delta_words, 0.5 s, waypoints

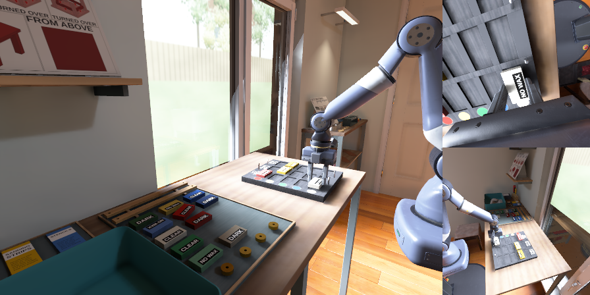R 357 344 845, 0 100 0, 80 0 -60, 39. Base. Camera 395, 0 24 97, 100 1 0

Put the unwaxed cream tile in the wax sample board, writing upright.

R right 1 down 3 away 1 close 9
